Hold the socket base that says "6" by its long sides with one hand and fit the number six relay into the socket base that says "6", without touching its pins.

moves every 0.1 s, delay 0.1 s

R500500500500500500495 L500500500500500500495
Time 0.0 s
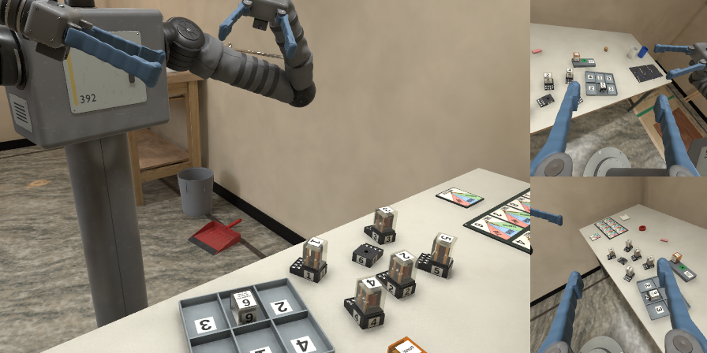C523 R460523408589542516517501402124e353551358 L495518461490545411403476499124e526559556

R505510494502503504500 L501511495504502498500
R512526484506507510489 L504529487509505496489
R518541476509510515500 L506545480514507493500
R521548472510512517495 L508553477516508492487e503495497
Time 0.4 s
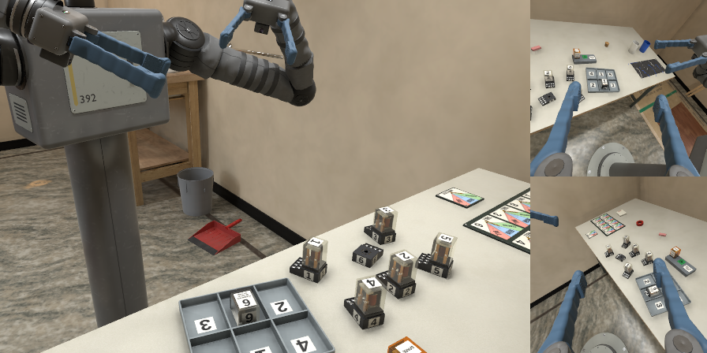C523 R462528405587548514513506401113e354550357 L496523459488551415402479501114e526558557

R520549472510512518500 L508554477516509491500
R520548472510513519495 L509553477516509492494
R519547473510513519500 L510552478517509492500
R517546475510513519495 L511550479517508491495
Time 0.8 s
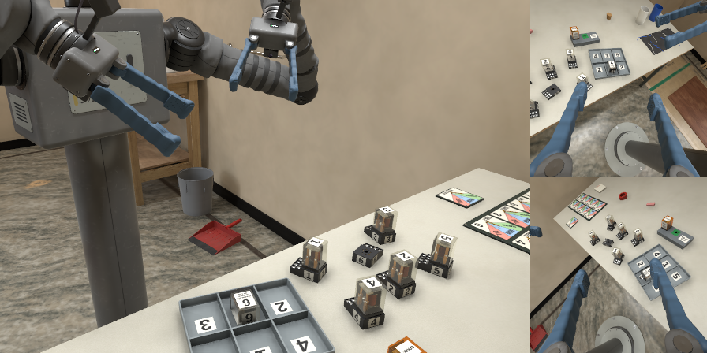C523 R469545396576564510496520402103e358552358 L499542450485567427401488508103e528556555

R515544477510513518500 L512548480517508491500
R514542479510513518495 L513547481517508491495
R513540481510513518500 L515545483517509491500
R512539482510512518495 L517543484517509491495
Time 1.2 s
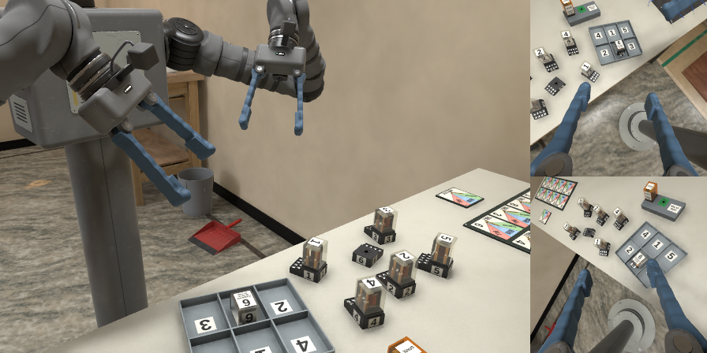C523 R475560388562578508476529407093e365551358 L503559443487582444402495517093e531553547

R511537484510512518500 L518540485516509491500
R510535485509512518494 L520538486516508491495e505491468
R510532488509513518500 L521536486516508491500
R510530489509513518495 L522534487517508491495
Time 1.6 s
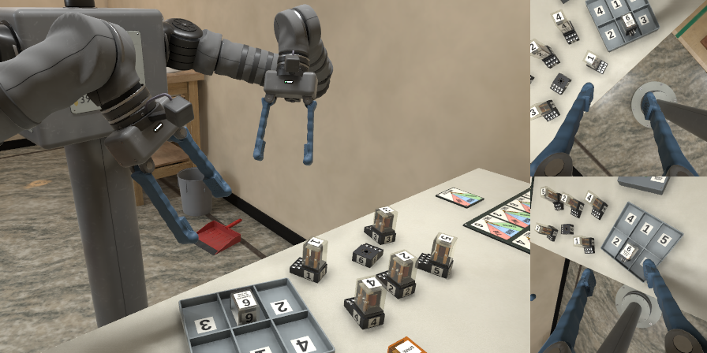C523 R478573382545589511457532416082e374551358 L509573438491592463404501527083e533549537

R509527491510513518500 L523531487517509491500
R509525492510513518495 L524528487517509491495
R508522494510512518500 L526525487516509491500
R509519496510512518496e535494510 L527523487516508491496
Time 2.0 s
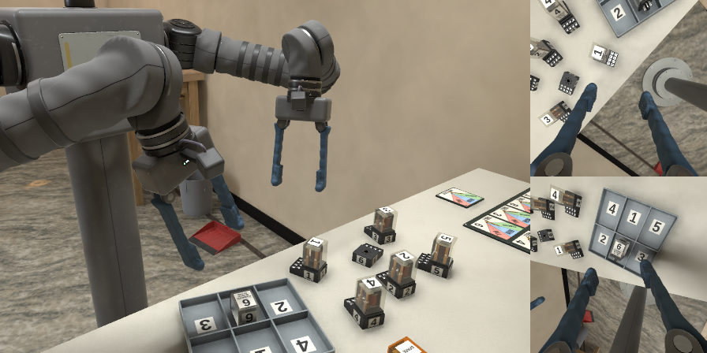C523 R482582379527595517438530428072e384549360 L517584433497599483408504538073e534543525

R509518497510512518500 L528521487516508491500
R510517498510513518496 L529520486516508491496
R510517499510513518500 L529520486516509491500
R511515500510513518497 L530520485516509491496e489478455
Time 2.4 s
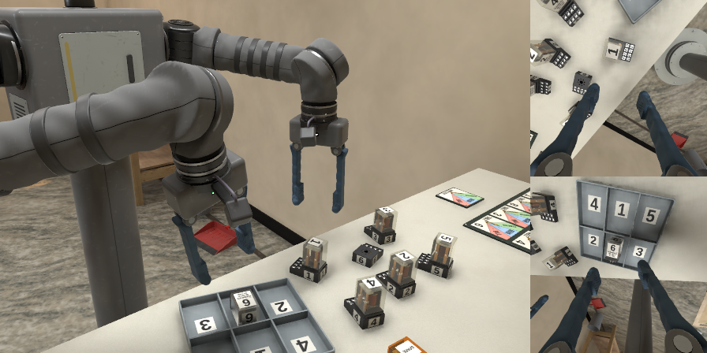C523 R485589378509596527422523442064e396546363 L527591429506600503412504548065e533537511

R512515501510512518500 L531520485516509491500
R514515502509512518497 L532519483516509491497
R514514502509511517500 L531518484515508491500
R513513503508511516500 L529516485514508492500
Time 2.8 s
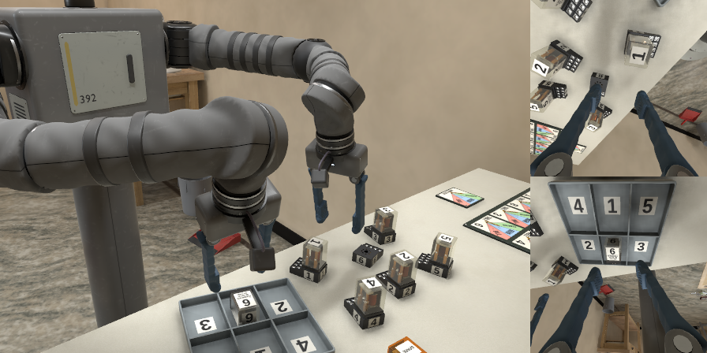C523 R489594378493592538411511456058e410542370 L537598423517596521418502558058e528530495

R511511502507510514500 L525514487512507493500
R508507502504507509500 L517509490508505495500
L509505495504503497500
R501501499
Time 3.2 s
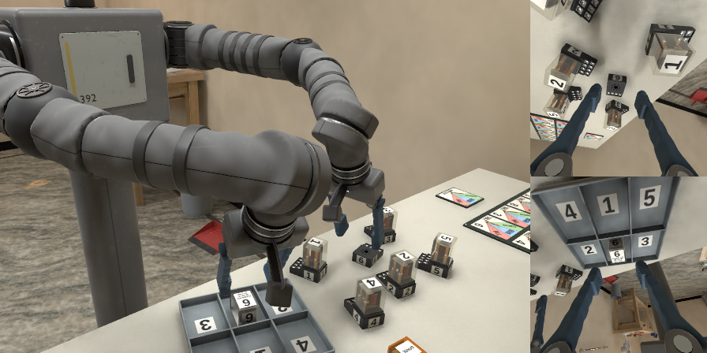C523 R493597379484587547406501467058e427537383 L546602419526591533423499564058e520529481

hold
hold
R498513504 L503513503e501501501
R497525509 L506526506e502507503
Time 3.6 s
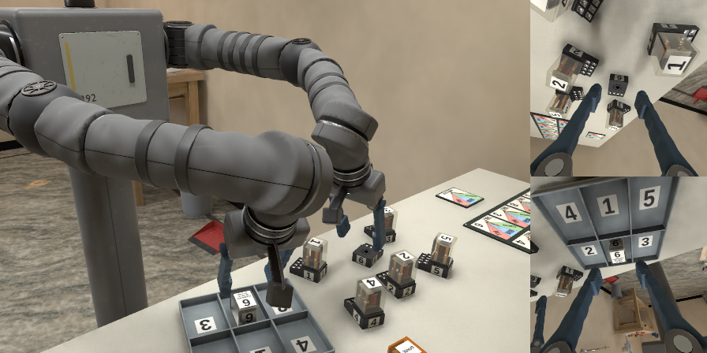C523 R493598379484587547406500467058e428537384 L546603419527591533423500564058e519529480

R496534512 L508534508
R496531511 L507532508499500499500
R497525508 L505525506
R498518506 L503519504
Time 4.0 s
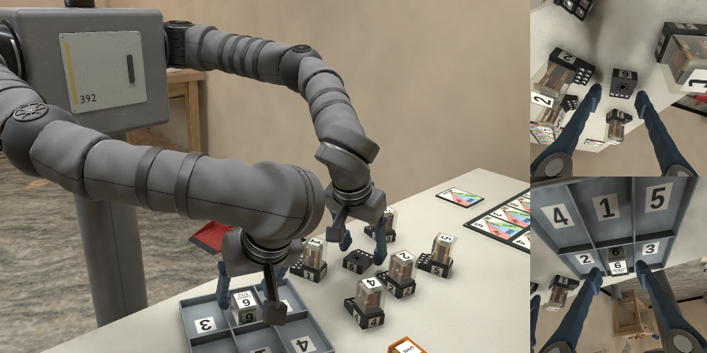C523 R491608383484587547406500467058e425544382 L548613422527591532423500564058e520533480

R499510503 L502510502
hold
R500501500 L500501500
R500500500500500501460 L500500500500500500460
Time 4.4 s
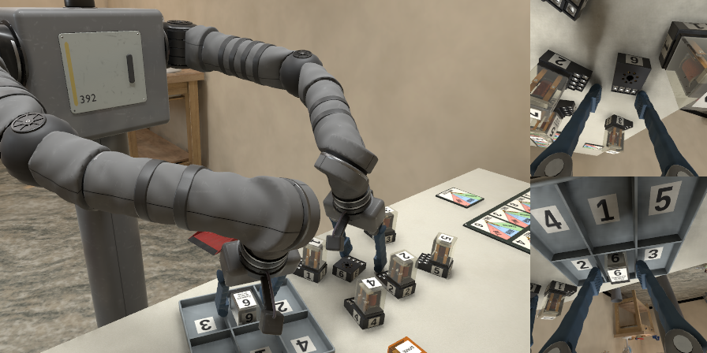C523 R491611384484587547406500467058e424547382 L549617423528591532423501564058e520535482

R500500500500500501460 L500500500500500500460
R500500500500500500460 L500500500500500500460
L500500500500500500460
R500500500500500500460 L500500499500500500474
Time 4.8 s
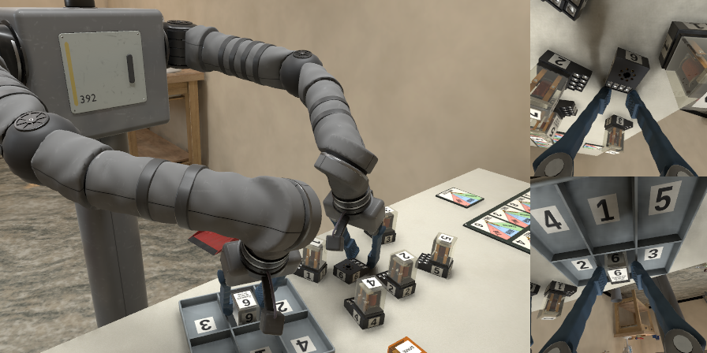C523 R491611384483587547406500467034e424546383 L549617423528591532423501564018e520536482

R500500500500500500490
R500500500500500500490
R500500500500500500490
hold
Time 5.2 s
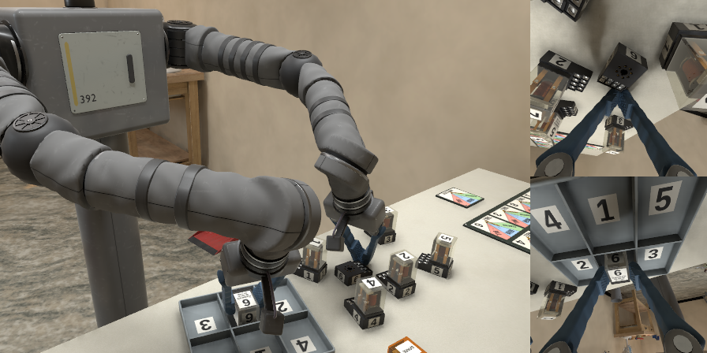C523 R491612384483587547406500467033e424547383 L549617422528591532423501564000e520536481

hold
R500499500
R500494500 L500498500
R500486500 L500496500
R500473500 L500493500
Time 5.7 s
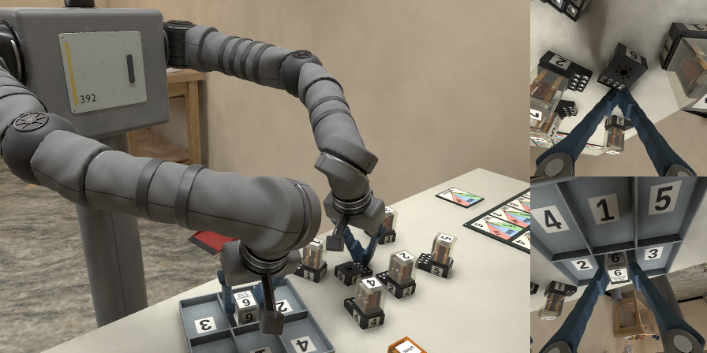C523 R491611384483587547406500467033e424546383 L549617422528591532423501564000e520536481

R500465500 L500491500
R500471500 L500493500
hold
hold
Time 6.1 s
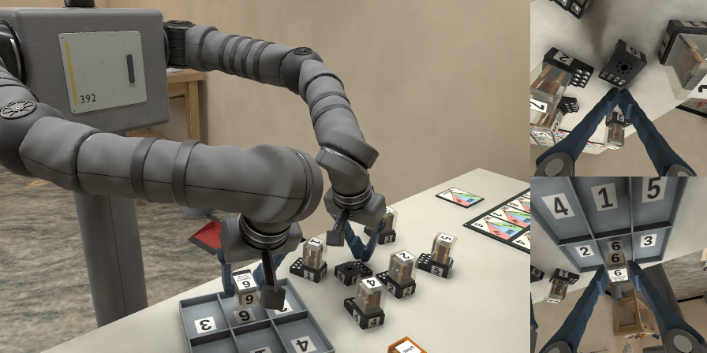C523 R491601384484587546406500467033e422542380 L549614422528591532423501564000e520534482

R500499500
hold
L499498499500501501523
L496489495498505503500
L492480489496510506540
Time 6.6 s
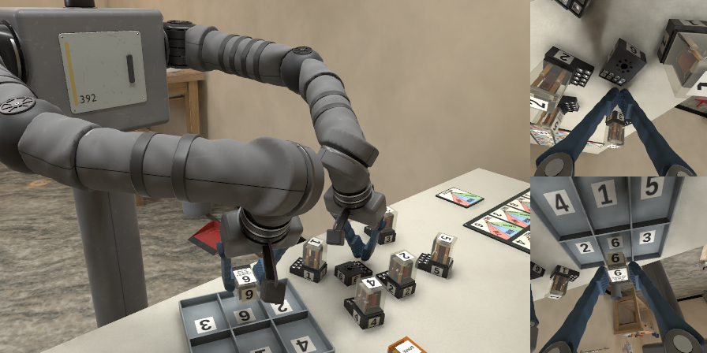C523 R491600384483587547406500467033e423541380 L549614422528591532424501564000e520534482

L489476485494514508500
L487479483493516509540
L486484482493516509521
L486488482493516509513
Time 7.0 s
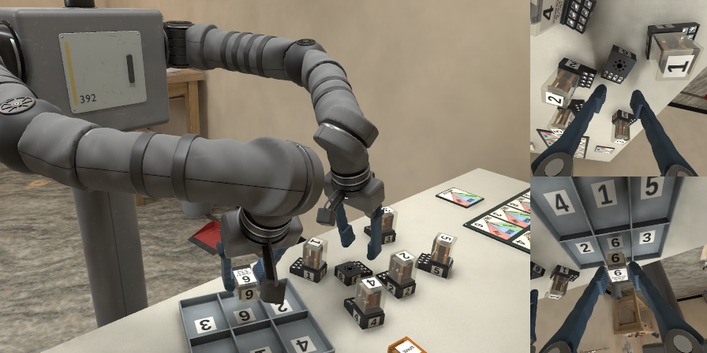C523 R491600384483587547406500467033e423541380 L546607418524594523433499575044e523529485

L486491483493516509500
L487492484493515508500
L491494489495510506500
L495497494498505503500
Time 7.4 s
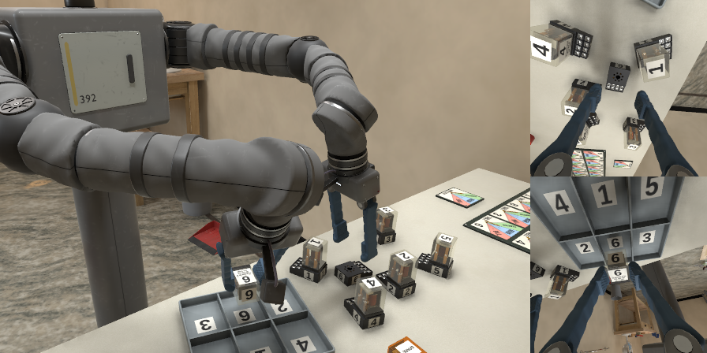C523 R491600384483587547406500467033e423541380 L541603412518598511449500586057e524528488

hold
hold
hold
L502514501
